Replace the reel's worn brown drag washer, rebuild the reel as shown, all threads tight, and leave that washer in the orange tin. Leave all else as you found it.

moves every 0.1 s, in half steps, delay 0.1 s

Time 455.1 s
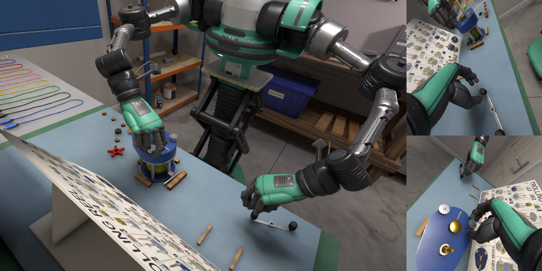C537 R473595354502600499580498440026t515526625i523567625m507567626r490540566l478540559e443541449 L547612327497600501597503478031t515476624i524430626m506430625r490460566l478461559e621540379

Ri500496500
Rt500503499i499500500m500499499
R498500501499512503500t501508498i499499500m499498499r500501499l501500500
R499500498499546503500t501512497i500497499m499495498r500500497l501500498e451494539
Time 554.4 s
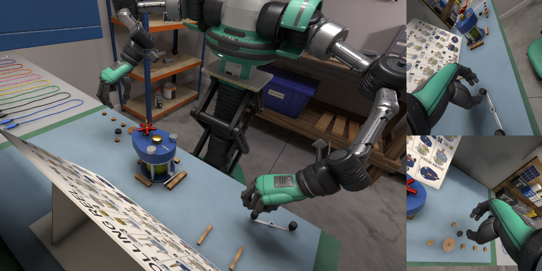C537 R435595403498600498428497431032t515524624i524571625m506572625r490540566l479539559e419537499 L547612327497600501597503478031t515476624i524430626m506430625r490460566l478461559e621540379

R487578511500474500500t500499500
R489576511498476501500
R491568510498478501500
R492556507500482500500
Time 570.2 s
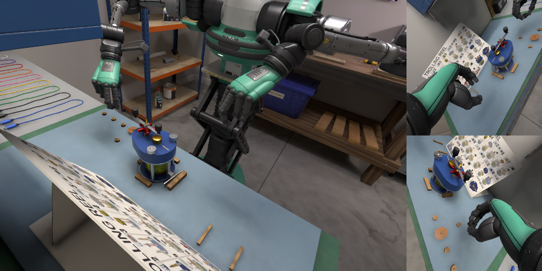C537 R434592403500600498513498401014t516533624i524562625m506563625r490543556l478542551e419530510 L525567357497600499590503544033t515477624i523429626m506429625r490460566l479461560e631525384

R544418448499428498500
R557444432501430497500
R566468422502434499500
R571488418500438500500e524504375
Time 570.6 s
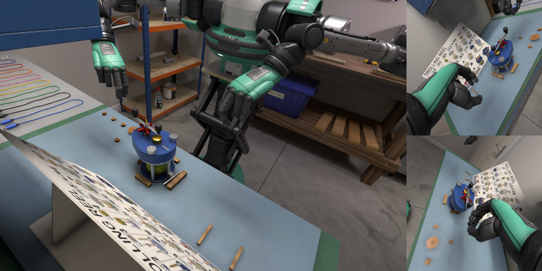C537 R442578393501600498555497416014t516533624i524562625m506563625r490543556l478542551e418528496 L525567357497600499590503544033t515477624i523429626m506429625r490460566l479461560e631525384

R569498419499442498500e537506371
R565506425499446498500e548512382
R561514431498450501500e557514389
R546516447498462501500e553514412
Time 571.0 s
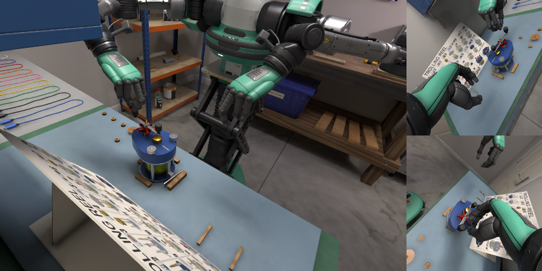C537 R458577374503600499588497452014t516533624i524562625m506563625r490543556l478542551e426530469 L525567357497600499590503544033t515477624i523429626m506429625r490460566l479461560e631525384

R529514465500474500500e542508443
R513508484498486501500
R505504496t500509497i499496498
Rt500507498i499496499m501496499
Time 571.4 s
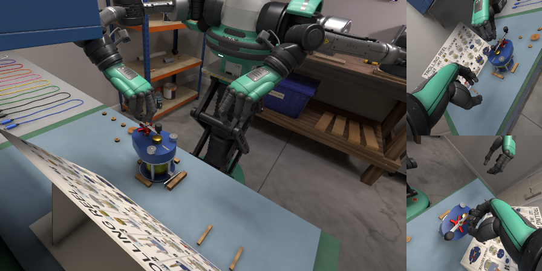C537 R464580368503600499595497468014t516533624i524562625m506563625r490543556l478542551e435531455 L525567357497600499590503544033t515477624i523429626m506429625r490460566l479461560e631525384

hold
R499500503
R503502512502500499500i499496499
R507504523
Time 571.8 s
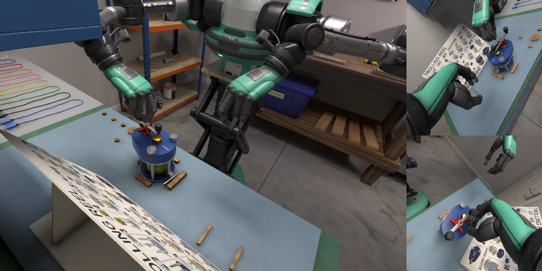C537 R464580368503600499595497468015t516533624i524562625m507563625r490543556l478542551e434531455 L525567357497600499590503544033t515477624i523429626m506429625r490460566l479461560e631525384

R507504528503500501500
R505504524
R504506511502500499500
R501508504
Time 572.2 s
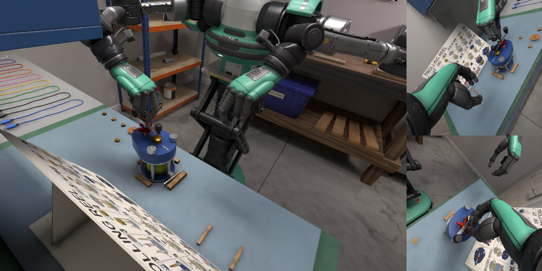C537 R465581373502600500595498467015t516533624i523562625m507563625r490543556l478542551e431532459 L525567357497600499590503544033t515477624i523429626m506429625r490460566l479461560e631525384

hold
hold
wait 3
R500502500
R500504500
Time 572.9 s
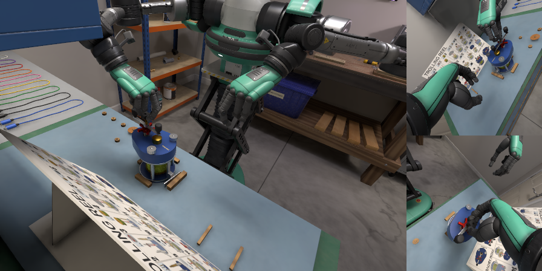C537 R465582373503600501595498468015t516533624i523562625m507563625r490543556l478542551e431533460 L525567357497600499590503544033t515477624i523429626m506429625r490460566l479461560e631525384

R500506500
R500506500
R500508500
R500500500
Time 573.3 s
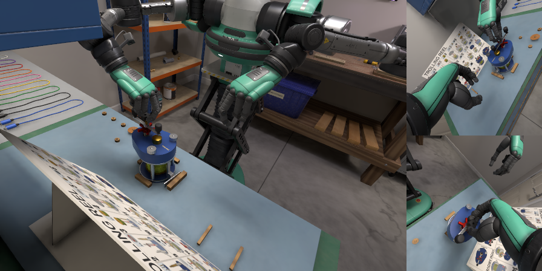C537 R465583373503600501595498468015t516533624i523562625m507563625r490543556l478542551e432533459 L525567357497600499590503544033t515477624i523429626m506429625r490460566l479461560e631525384

Rt501510497m499495498
hold
hold
Ri499495498
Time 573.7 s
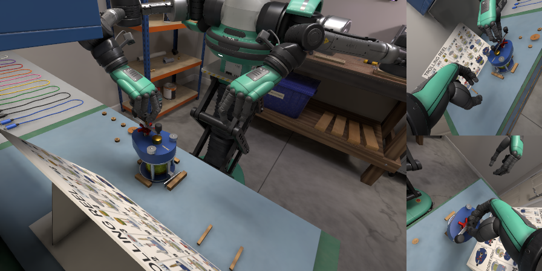C537 R465583373503600501595498468015t516533624i523562625m506563625r490543556l478542551e432533459 L525567357497600499590503544033t515477624i523429626m506429625r490460566l479461560e631525384

hold
Rt500509498i500496499
Rt500507498i500497499m500496498
hold
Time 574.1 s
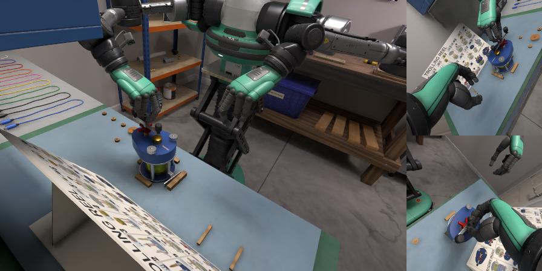C537 R465583373503600501595498468014t516533624i523562625m506563625r490543556l478542551e432533459 L525567357497600499590503544033t515477624i523429626m506429625r490460566l479461560e631525384

R502500499
R503502501
hold
R501500504
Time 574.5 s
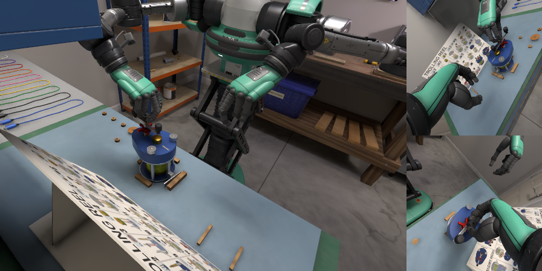C537 R465583373503600501595498468015t516532624i524562625m506563625r490543556l478542551e432533459 L525567357497600499590503544033t515477624i523429626m506429625r490460566l479461560e631525384

R500500504
R497502503
R494502500
R495500498
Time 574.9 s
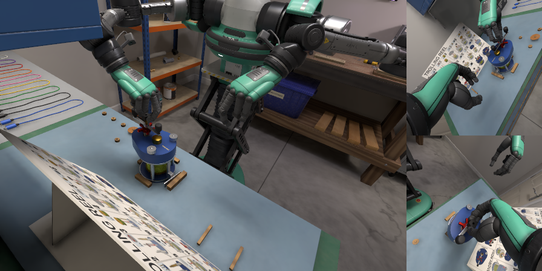C537 R465583374503600501595498468015t515533624i524562625m506563624r490543556l478542551e431533460 L525567357497600499590503544033t515477624i523429626m506429625r490460566l479461560e631525384

R497500497t501509498i499495499
R500502496t501510497m500494498
Rt501510497i499494498
R504500499
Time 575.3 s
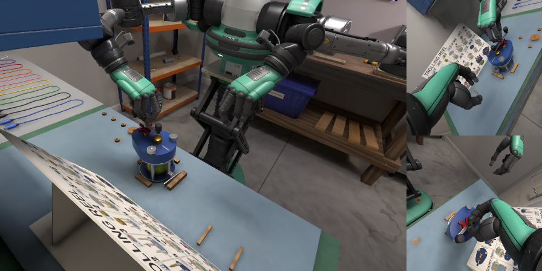C537 R465583373503600501595498468014t516533624i524562625m506563625r490543556l478542551e432533459 L525567357497600499590503544033t515477624i523429626m506429625r490460566l479461560e631525384

R503500503
Rt500509498i499496499m500495499
R500500504t500507498i499497499m500496499
R499498503
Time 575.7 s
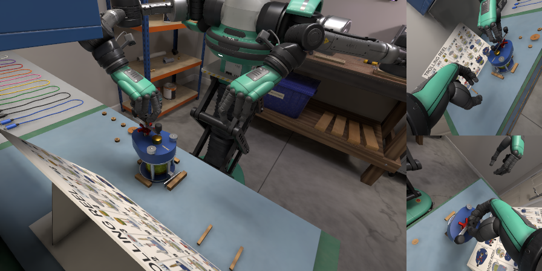C537 R465583373503600501595498467014t515533624i524562625m506563625r490543556l478542551e432534459 L525567357497600499590503544033t515477624i523429626m506429625r490460566l479461560e631525384

hold
Rt501507498
R498500501
hold
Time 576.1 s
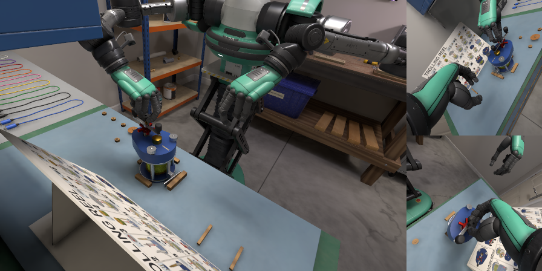C537 R465583373503600501595498468015t515533624i524562625m506563625r490543556l478542551e431534460 L525567357497600499590503544033t515477624i523429626m506429625r490460566l479461560e631525384

hold
hold
R500502500
R500504500
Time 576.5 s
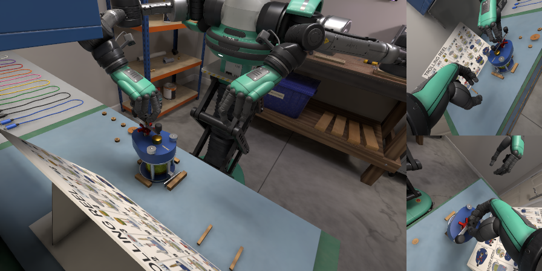C537 R465583373503600501595498468015t515533624i524562625m506563625r490543556l478542551e432534460 L525567357497600499590503544033t515477624i523429626m506429625r490460566l479461560e631525384

R500506500
R498506501
R499508503
R499506503
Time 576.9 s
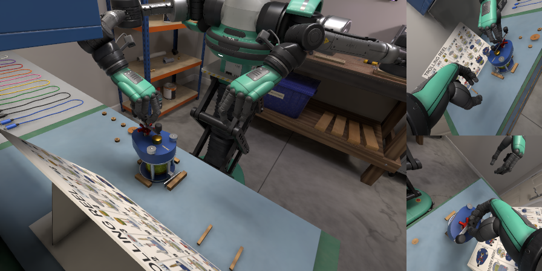C537 R465584373503600501595498468015t515533624i524562625m506563625r490543556l478542551e432534459 L525567357497600499590503544033t515477624i523429626m506429625r490460566l479461560e631525384

R500506500
R498506501t501509497i499495499m500494498
R498506501t502510497i499494499
R498508501
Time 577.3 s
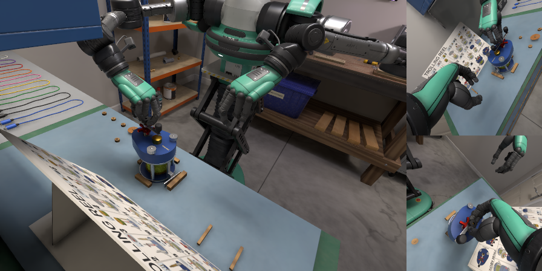C537 R465586373503600501595498468014t515533624i524562625m506563625r490543556l478542551e432535459 L525567357497600499590503544033t515477624i523429626m506429625r490460566l479461560e631525384

R498500501
Rt501510497
R498500501
hold
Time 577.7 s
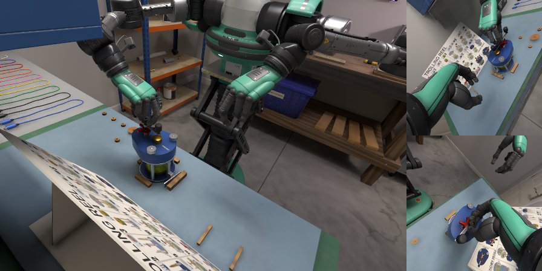C537 R465586373503600501595498468014t515534624i524562625m506563625r490543556l478542551e432535459 L525567357497600499590503544033t515477624i523429626m506429625r490460566l479461560e631525384

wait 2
R501500502498544501500
R503500501497588503500
R503500501496598501500e460470567
R502500499496586500500
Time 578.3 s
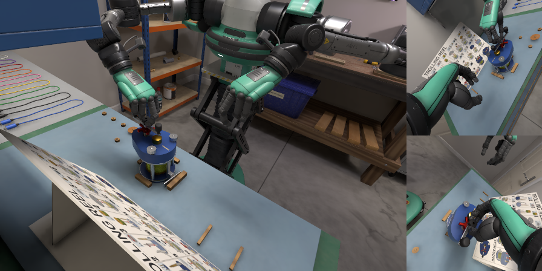C537 R465586373502600500585498448014t515534624i524562625m506563625r490543556l478542551e427534467 L525567356497600499590503544033t515477624i523429626m506429625r490460566l479461560e631525384

R501500497497580499500
R501500497500580500500
R501500497500580500500e501488497
R501500497498582501500
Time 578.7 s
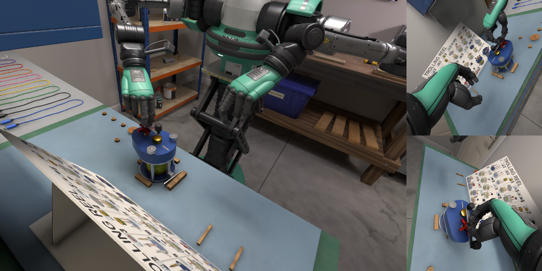C537 R466586373501600498531498405014t515533624i524562625m506563625r490543556l478542551e423527473 L525567357497600499590503544033t515477624i523429626m506429625r490460566l479461560e631525384

R501502497498594501500
R500502496500606500500
R500500496500614500500e543502423
R500500496501618502500
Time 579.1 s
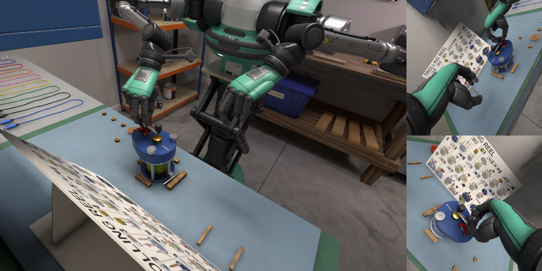C537 R467586373500600497465498406014t515533624i524561625m506562625r490543556l478542551e426528467 L525567357497600499590503544033t515477624i523429626m506429625r490460566l479461560e631525384

R498500494501618502500
R496500495501614502500t502510497m500496498e576516416
R497502499503580501500t501504499i500499500m500499500
R500500500503534501500t501500500i500501500m500501500
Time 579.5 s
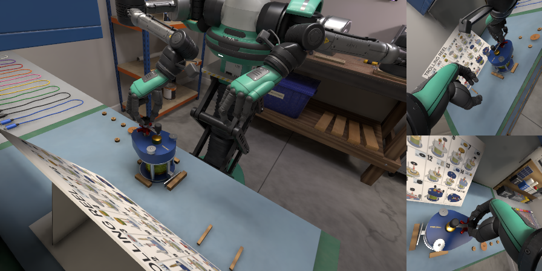C537 R466586372498600498406497465014t514532624i523560625m506562625r490543556l478542551e439530450 L525567357497600499590503544033t515477624i523429626m506429625r490460566l479461560e631525384

Rt501500500i500502500m500501500
Rt502499500i500503500m500502500
Rt502499500i500503500m500503500
R500502500t501497500i500506500m500505500
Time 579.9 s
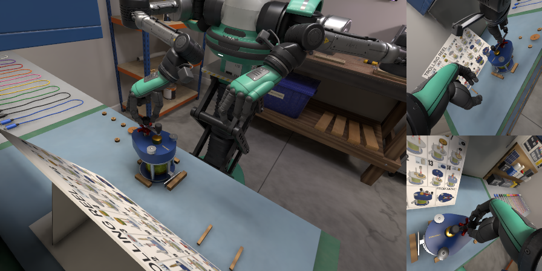C537 R466586372497600499402497479018t513529624i524561625m506563625r490543556l478542551e442531447 L525567357497600499590503544033t515477624i523429626m506429625r490460566l479461560e631525384

Rt501496500r500498504l500499501
Ri500504500r500499504l501498505
R500498500500498500500m501501500r500498507l500499504
R501492502500462500500l501499506
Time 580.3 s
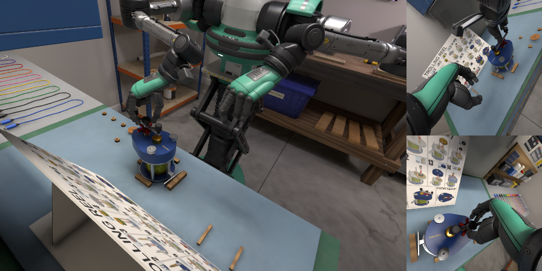C537 R466586372497600499402497479028t515525624i524568625m506568625r490541559l478540552e443531447 L525567357497600499590503544033t515477624i523429626m506429625r490460566l479461560e631525384

R500486506500418500500r500499505e441476558
R499486509500392500500r500500502l501499504e428474580
R500488506500386500500r500500502l500500502e435484586
R500492504500386500500l500500501e447492583
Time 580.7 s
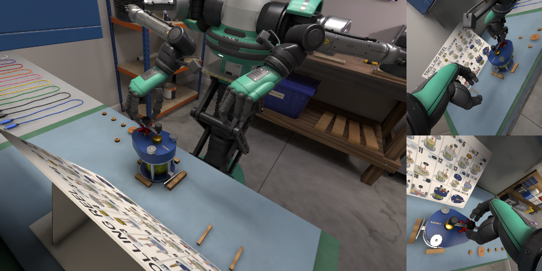C537 R466584373498600498424497435029t515525624i524568625m507569625r490540565l479539558e433527457 L525567357497600499590503544033t515477624i523429626m506429625r490460566l479461560e631525384

R499496503502386499500e457496577
R498498501499396498500e470490559
R497496499497408497500
R498498501499416498500
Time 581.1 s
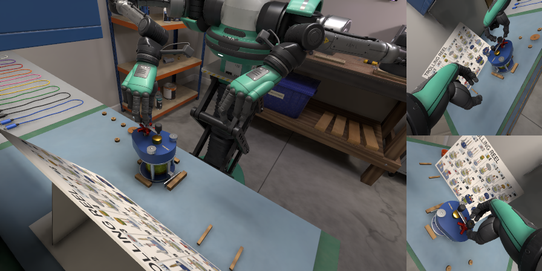C537 R466583374499600498495498400029t515525624i524568625m507569625r490540566l479539559e424525471 L525567357497600499590503544033t515477624i523429626m506429625r490460566l479461560e631525384

R498496501499418498500
R498498501499418498500
R500498500499414498500e515544473
R500504500501406497500e528558452
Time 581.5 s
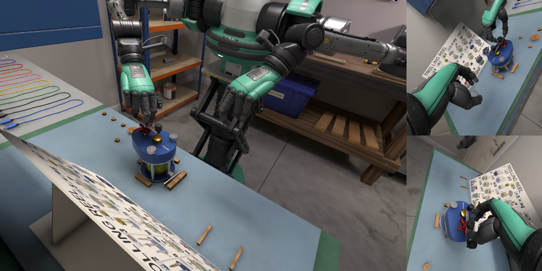C537 R466583374500600498547498412029t515525624i524568625m507569625r490540566l479539559e424528473 L525567357497600499590503544033t515477624i523429626m506429625r490460566l479461560e631526384

R498510501501396497500
R500514500501388497500
R502510499501396497500t500503500i500498500m500497500
R504506500502436499500t500505500i500496500m500496500
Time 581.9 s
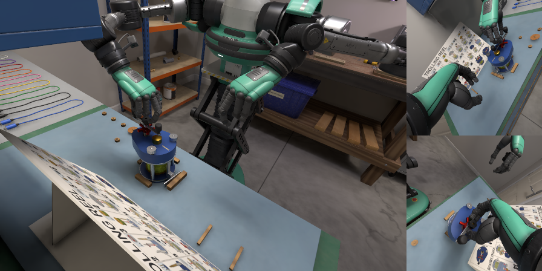C537 R465585374503600499596497474029t515525624i524568625m507569625r490540566l479539559e432537459 L524567357497600499590503544033t515477624i523429626m506429625r490460566l479461560e631526384

Rm500496500
Rt500504500i500496500m500496500
R497498503498510501500t500499500i500496500m500496500
R498500501499552503500i500496500m499500500e459498548
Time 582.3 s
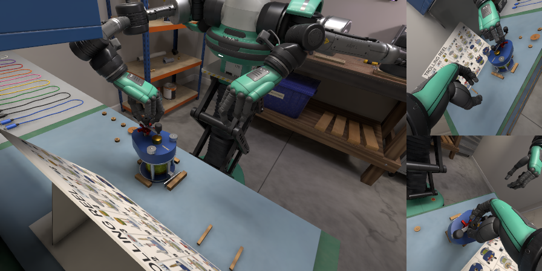C537 R466585374503600500600497502020t515529624i524564625m507564625r490540566l479539559e439537452 L525567357497600499590503544033t515477624i523429626m506429625r490460566l479461560e631525384

R497502499501592502500t500504499i500500499m500498499r500500499
R498500501500606500500t501510498i499499499m500496498r500500497l500500498
R499500503499606498500t501513497i499497499m500494498l501500497e451480577
R498498501497598499500r500500497
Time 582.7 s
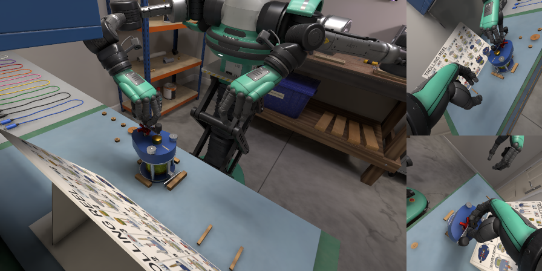C537 R466586374502600499591498459018t515530624i524562625m506564625r490540566l479539559e429537465 L525567357497600499590503544033t515477624i523429626m506429625r490460566l479461560e631525384

R500498500498588501500i500495499m499492497r500500497l501501497
R500500500498584501500r500500497e489482521
R499500498498584501500r500500497l500500498
R499500498498586501500r500501497l500500498
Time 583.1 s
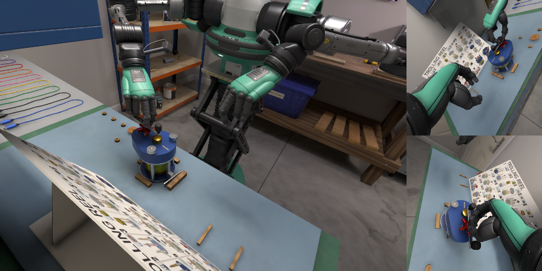C537 R466586374501600498537498407014t516534624i524561625m506564625r490540561l479540555e423531474 L525567357497600499590503544033t515477624i523429626m506429625r490460566l479461560e631525384

R500500500500592500500t499509497l500500498
R499500498500602500500
R499500498498610501500r500501498l500501498
R501500497498614501500e551510417
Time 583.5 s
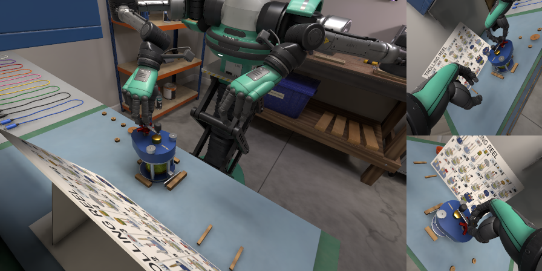C537 R466586374499600498470498405014t516533624i524561625m506564625r490541558l479540553e426532469 L525567357497600499590503544033t515477624i523429626m506429625r490460566l479461560e631525384

R499500498501616502500
R497500499501614502500i499497499r500501499l500501499e571510414
R496500501501592502500t500505499i499499500m500496499
R497498503503548501500t500501500i501500500m501500500r500500501l500500501
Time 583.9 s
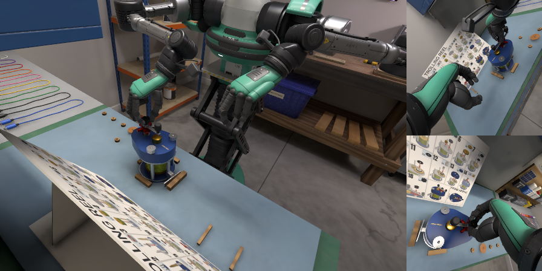C537 R466586373498600498414497450014t516533624i524560625m506564625r490542557l478541551e438535452 L525567357497600499590503544033t515477624i523429626m506429625r490460566l479461560e631525384

R497498503503514501500t500499500i500501500m500501500r500499501l500499501
R497500503i500502500m500502500
R499496503500478500500t499499499i500503500m499503500
R501490502500434500500t499499499i500503500m500504500
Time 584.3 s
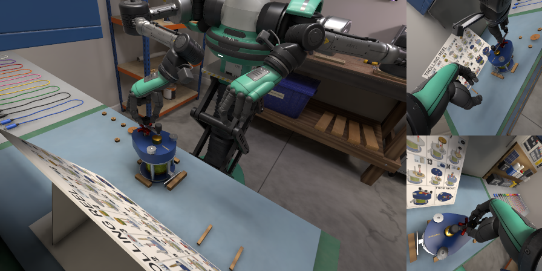C537 R466586373497600500402497480019t517530624i524562625m506564625r490541557l478541552e443536447 L525567357497600499590503544033t515477624i523429626m506429625r490460566l479461560e631526384

R501486502500400500500t499498500i500503500e435476569
R501488504500386500500t499498500e432476583
R500490504499384498500e438484589
R500496504501382497500t500499500i500502500r500500503l501499503e450494584
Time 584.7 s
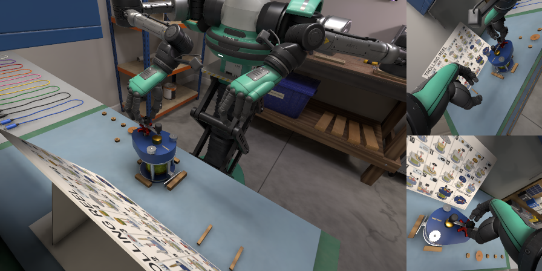C537 R466584373497600499425497434024t516528624i524565625m506568625r490541557l478541552e431532459 L525567357497600499590503544033t515477624i523429626m506429625r490460566l479461560e631525384

R501496502499388498500t500498500i500502500r500499504
R500496500497400499500i500502500e478488547
R498496501497410497500r500500502l500500502
R498496501499414496500r500500502
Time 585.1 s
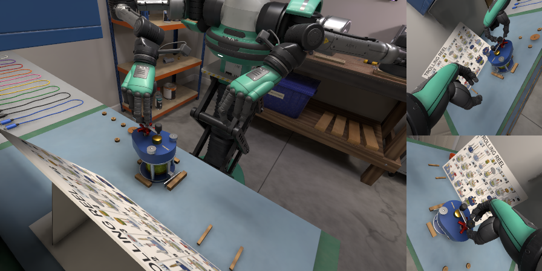C537 R466584374499600499505499400027t515526624i524568625m506568625r490540561l479540555e424530473 L525567357497600499590503544033t515477624i523429626m506429625r490460566l479461560e631525384

R498498501499414496500l500500502
R499498498499412498500t500499501r500500502
R500502500499406498500r500500502l500500502
R500504500499400496500
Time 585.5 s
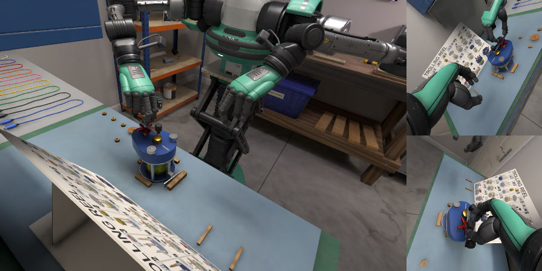C537 R466583374501600499563499422028t515525624i524568625m506568625r491540563l478540557e425533472 L525567357497600499590503544033t515477624i523429626m506429625r490460566l479461560e631525384

R500508500499394496500r500500502l500500502e550514420
R502512499499392498500t500503500m500498500l501499502e568500404
R504506499500424500500t500506500i500497501m500495500
R504500499500468500500t500506500m500495500
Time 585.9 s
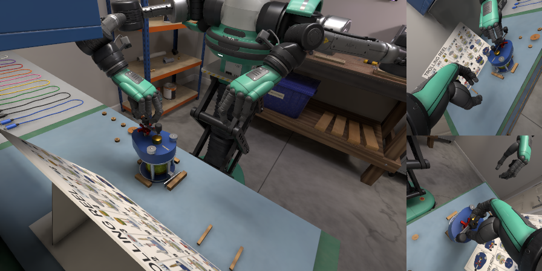C537 R465585374503600499599497487028t515525625i524568625m506568625r491540565l478539559e435536456 L524567357497600499590503544033t515477624i523429626m506429625r490460566l479461560e631525384

Rt500506500i500496500m500495500
R497500503500502500500t500501500i500496500m500499500
R498500501501538502500t500505498i500497499m500498499l500500499
R498502501501584502500t501510497i499496499m500495498r499500497l500500498
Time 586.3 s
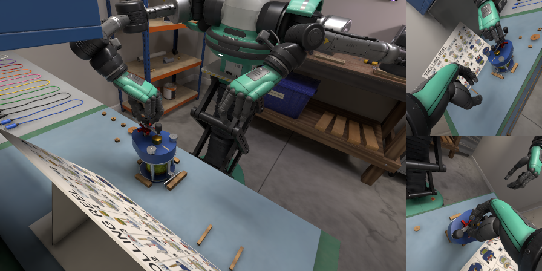C537 R466585374503600499600497501019t515530625i524564626m506564626r491540566l479539560e438536452 L525567357497600499590503544033t515477624i523429626m506429625r490460566l479461560e631525384

R499500503500606500500t501513496i499496498m500493497l501500497e435494590
R501498502500606500500t501511497r500500497
R500498500497600499500i499495498m499491496r500500497l501501497
R499498498497592499500
